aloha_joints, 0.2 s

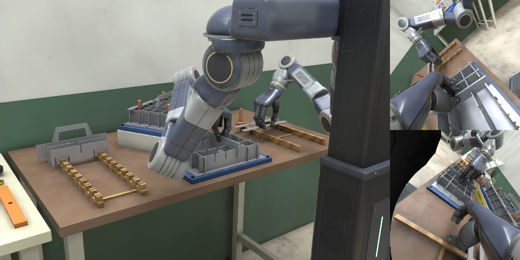R joints 43 41 -30 79 62 -115 -82, 457 -273 76, -1 0 -100, 1 100 0, 32, tips 15 23 125, 23 70 125, 6 70 125, -10 40 67, -22 39 60. L joints 19 36 -51 96 59 -88 -42, 416 -21 82, 2 -4 -100, -2 100 -4, 0, tips 15 -42 124, 25 -53 125, 6 -54 125, -10 -41 61, -19 -34 61. Torso joints 610. Base. Camera -590 766 505, 79 -54 -30, -56 -83 0
[0.330, 0.635, -0.882, 1.679, 1.021, -1.539, -0.731, 0.00, 0.015, -0.042, 0.124, 0.025, -0.053, 0.125, 0.006, -0.054, 0.125, -0.010, -0.041, 0.061, -0.019, -0.034, 0.061, 0.759, 0.719, -0.529, 1.377, 1.086, -2.015, -1.437, 0.33, 0.015, 0.023, 0.125, 0.023, 0.070, 0.125, 0.006, 0.070, 0.125, -0.010, 0.040, 0.067, -0.022, 0.039, 0.060, 0.610, 0.000, 0.000, 0.000]

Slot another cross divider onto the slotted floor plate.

[0.336, 0.623, -0.887, 1.673, 1.014, -1.531, -0.746, 0.00, 0.021, -0.079, 0.101, 0.019, -0.035, 0.115, 0.004, -0.035, 0.113, -0.010, -0.041, 0.060, -0.018, -0.035, 0.061, 0.759, 0.719, -0.529, 1.377, 1.086, -2.015, -1.437, 0.34, 0.015, 0.023, 0.124, 0.023, 0.071, 0.125, 0.006, 0.070, 0.125, -0.011, 0.040, 0.066, -0.021, 0.039, 0.060, 0.610, 0.000, 0.000, 0.000]
